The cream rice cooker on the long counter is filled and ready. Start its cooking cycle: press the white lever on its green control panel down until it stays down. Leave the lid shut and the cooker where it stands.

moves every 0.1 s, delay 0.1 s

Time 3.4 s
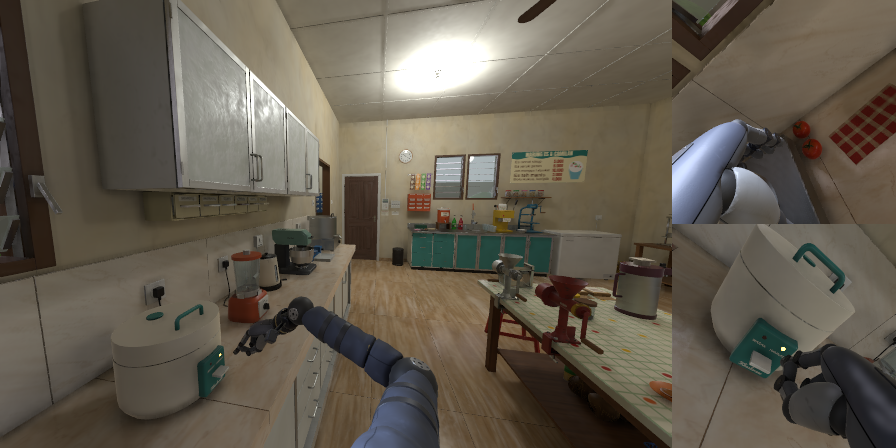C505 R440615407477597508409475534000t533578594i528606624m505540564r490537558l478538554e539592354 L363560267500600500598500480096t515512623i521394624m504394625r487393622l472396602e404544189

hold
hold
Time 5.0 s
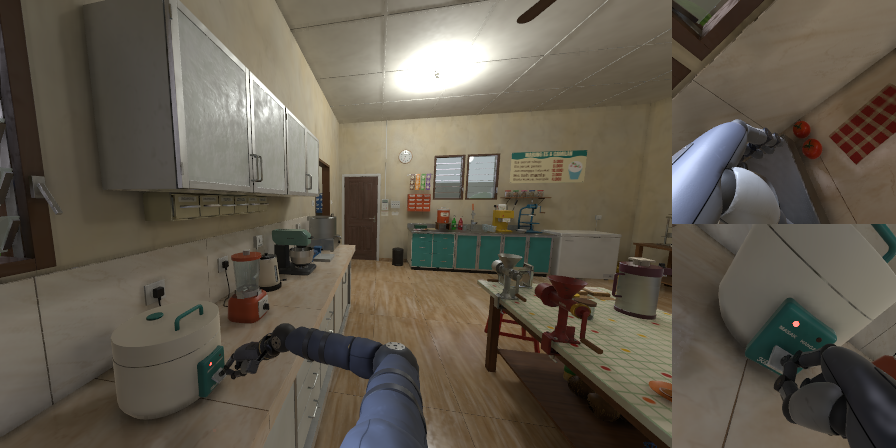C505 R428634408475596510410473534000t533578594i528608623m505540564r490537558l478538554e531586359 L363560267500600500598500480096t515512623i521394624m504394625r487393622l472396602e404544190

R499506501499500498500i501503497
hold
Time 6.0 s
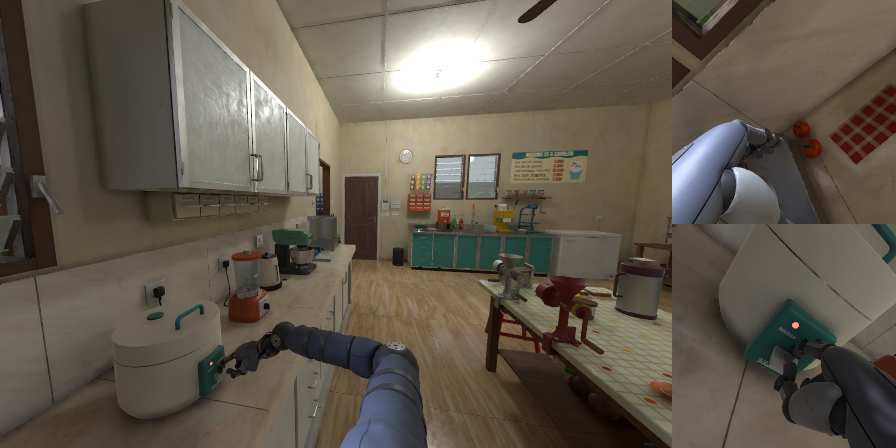C505 R428633408477597509410475535000t533578594i529612618m505540564r490537558l478538554e531586359 L363560267500600500598500480096t515512623i521394624m504394625r487393622l472396602e404544189

R500494500i500500502
R501489500i499498502
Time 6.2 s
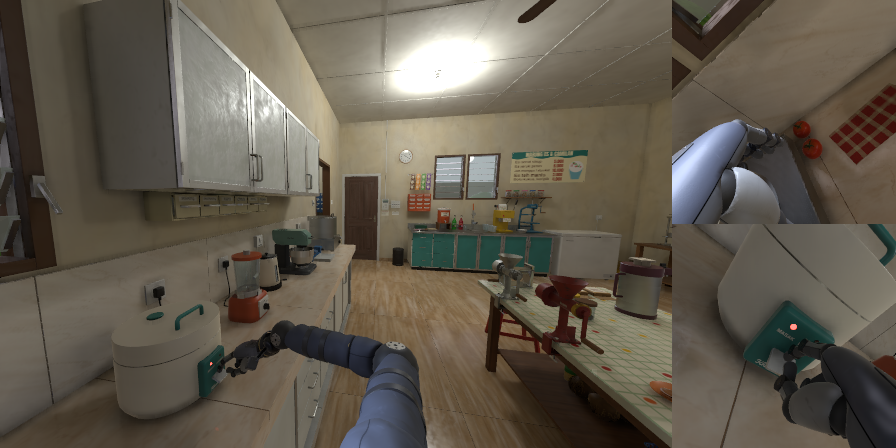C505 R428632408477597509410475535000t533578594i529613620m505540564r490537558l478538554e531586359 L363560267500600500598500480096t515512623i521394624m504394625r487393622l472396602e404544189

R504480499i500497502
R508470498i500498501
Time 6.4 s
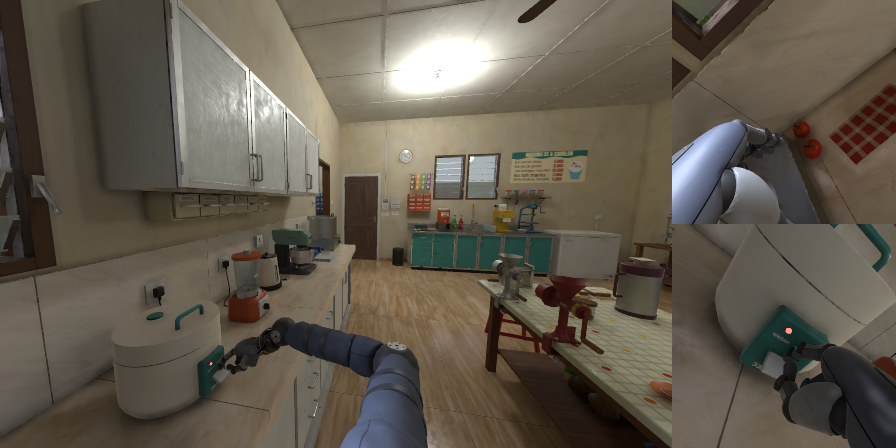C505 R429628408477597509410475535000t533578594i529611621m505540564r490537558l478538554e532587359 L363560267500600500598500480096t515512623i521394624m504394625r487393622l472396602e405544189

R515463497
R521458496e512505494 L500500500
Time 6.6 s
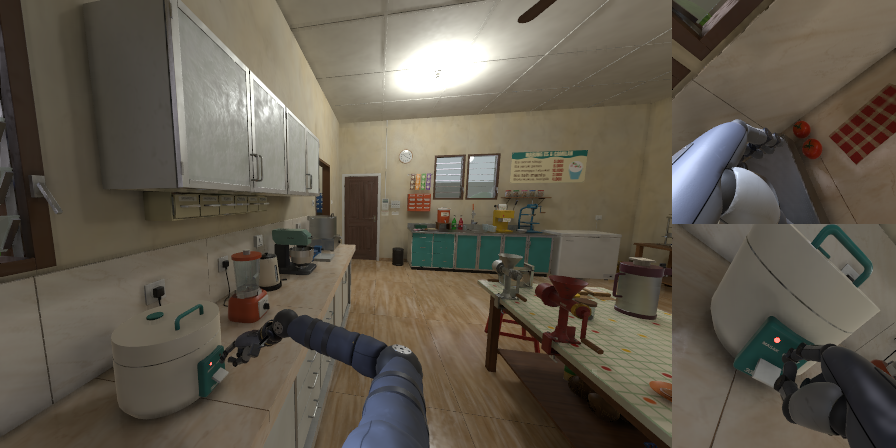C505 R431622407477597509410475535000t533578594i529610621m505540564r490537558l478538554e533587358 L363560267500600500598500480096t515512623i521394624m504394625r487393622l472396602e404544189

R526457495e513505493
R527458494e511507493 L501500500
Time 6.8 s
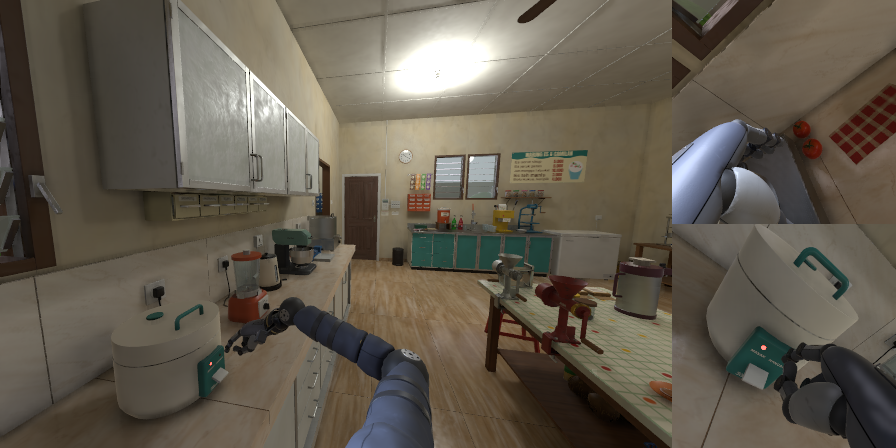C505 R437610406477597509410475535000t533578594i529610621m505540564r490537558l478538554e537590356 L363560267500600500598500480096t515512623i521394624m504394625r487393622l472396602e404544189

R525464495e508505495
R520473496e505502497
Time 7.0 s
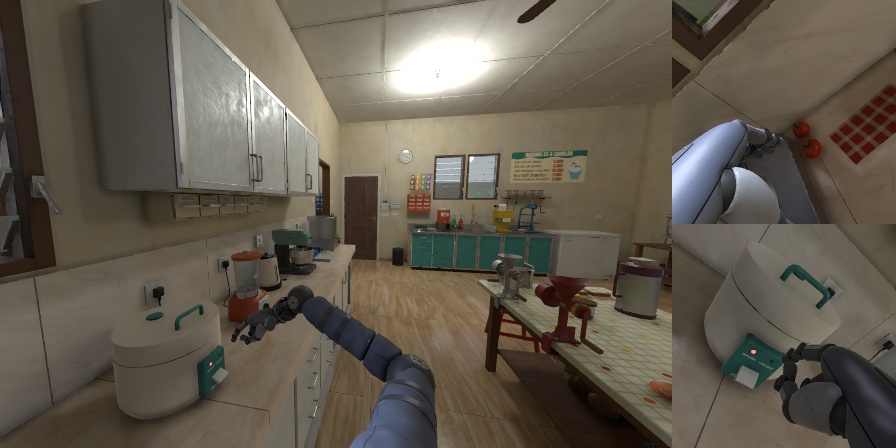C505 R443601405476597509410475535000t533578594i529610621m505540564r490537558l478538554e539591355 L363560267500600500598500480096t515512623i521394624m504394625r487393622l472396602e404544189

R510486497
R503496499
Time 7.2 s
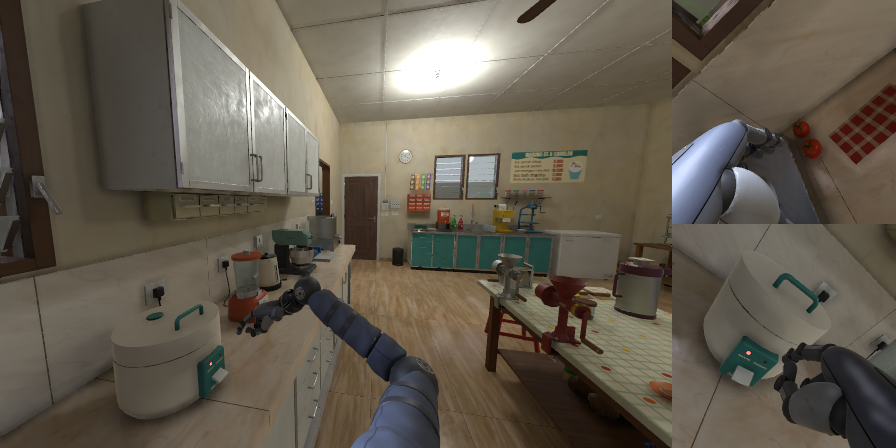C505 R446598404477597509410475535000t533578594i529610621m505540564r490537558l478538554e539591354 L363560267500600500598500480096t515512623i521394624m504394625r487393622l472396602e404544189

hold
hold
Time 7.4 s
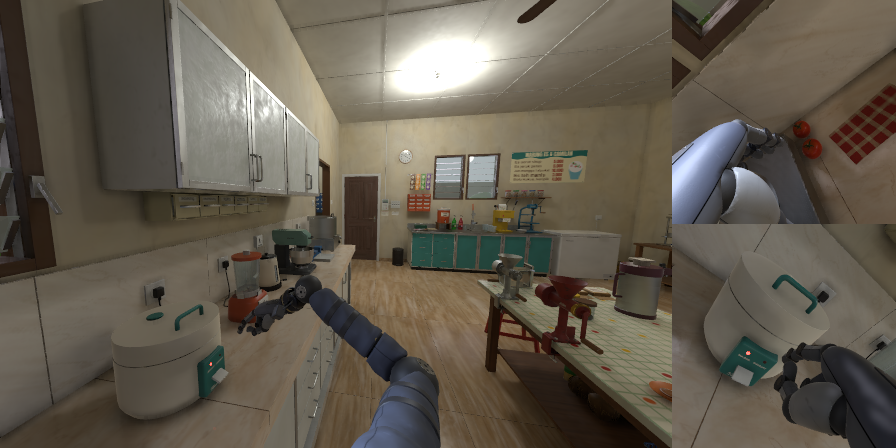C505 R446598404477597509410475535000t533578594i529610621m505540564r490537558l478538554e539591354 L363560267500600500598500480096t515512623i521394624m504394625r487393622l472396602e404544189

hold
hold
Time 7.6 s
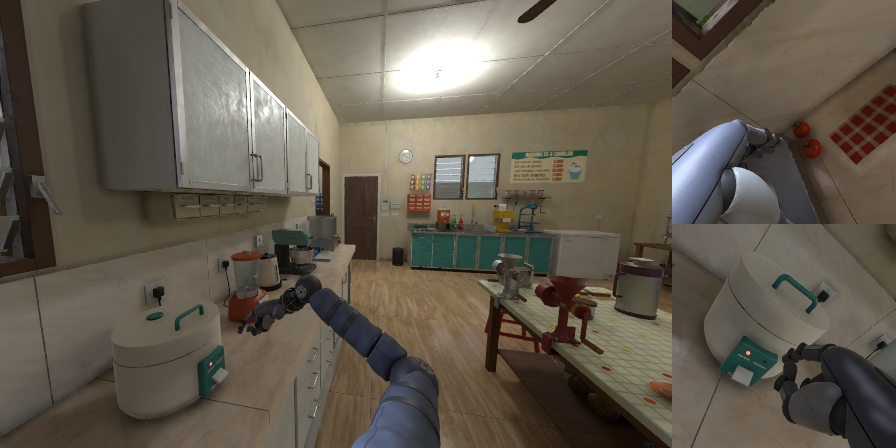C505 R446598404477597509410475535000t533578594i529610621m505540564r490537558l478538554e539591354 L363560267500600500598500480096t515512623i521394624m504394625r487393622l472396602e404544189

hold
hold
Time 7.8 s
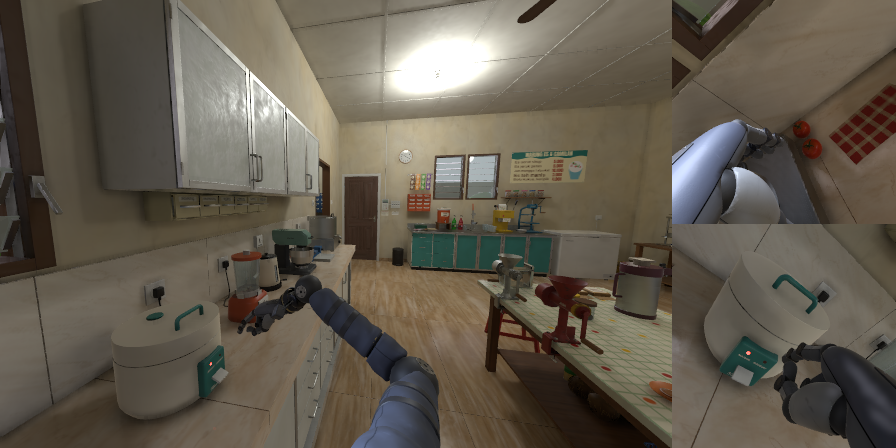C505 R446598404477597509410475535000t533578594i529610621m505540564r490537558l478538554e539591354 L363560267500600500598500480096t515512623i521394624m504394625r487393622l472396602e404544189

hold
hold
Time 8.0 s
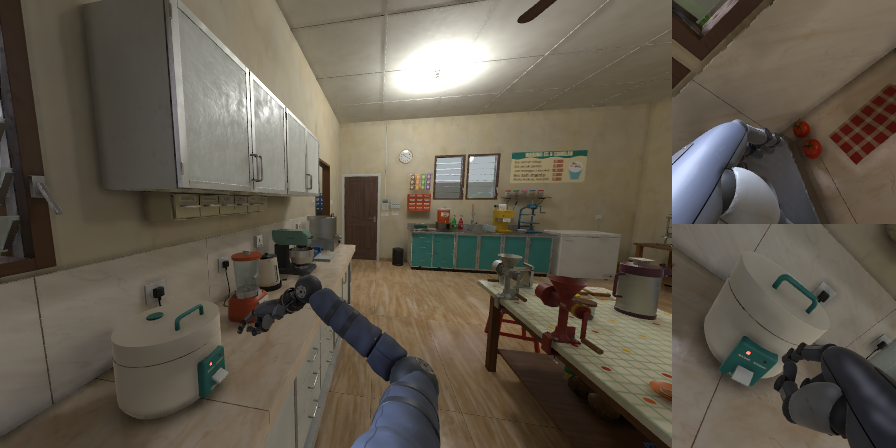C505 R446598404477597509410475535000t533578594i529610621m505540564r490537558l478538554e539591354 L363560267500600500598500480096t515512623i521394624m504394625r487393622l472396602e404544189

done
